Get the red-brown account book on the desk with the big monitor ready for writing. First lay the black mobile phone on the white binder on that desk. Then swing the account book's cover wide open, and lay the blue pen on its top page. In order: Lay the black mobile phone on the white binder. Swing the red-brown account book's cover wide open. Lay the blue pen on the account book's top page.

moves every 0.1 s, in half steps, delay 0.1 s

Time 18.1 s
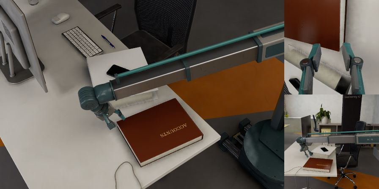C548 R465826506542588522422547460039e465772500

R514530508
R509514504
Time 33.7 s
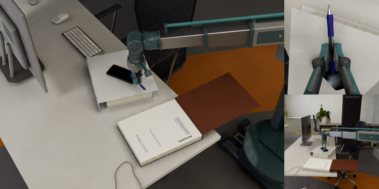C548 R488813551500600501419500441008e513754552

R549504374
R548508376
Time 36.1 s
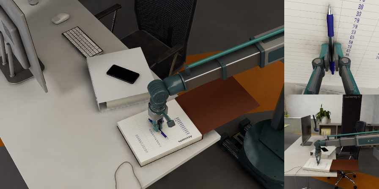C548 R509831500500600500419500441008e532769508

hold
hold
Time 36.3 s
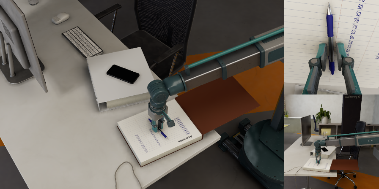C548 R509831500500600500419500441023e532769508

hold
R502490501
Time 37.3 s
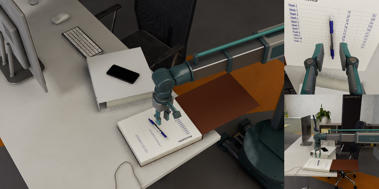C548 R514808493500600500419500441028e537750503

R508478489
hold
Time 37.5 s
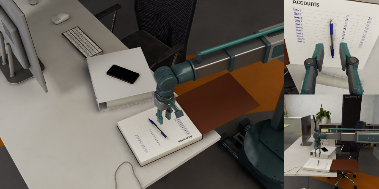C548 R515804492500600500419500441028e538746501

hold
hold
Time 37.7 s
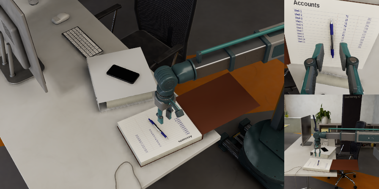C548 R515803491500600500419500441028e539745500

hold
hold
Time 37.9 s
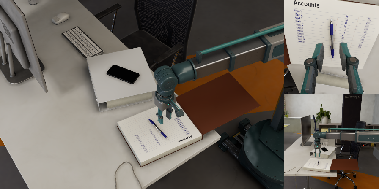C548 R515803491500600500419500441028e539745500

hold
hold
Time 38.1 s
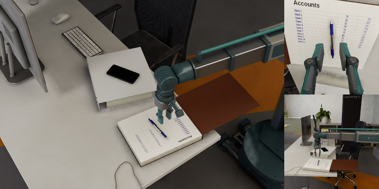C548 R515803491500600500419500441028e539745500

hold
hold
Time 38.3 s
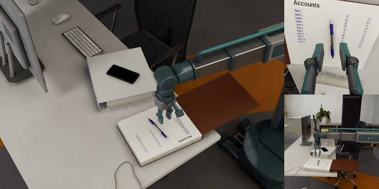C548 R515803491500600500419500441028e539745500

done
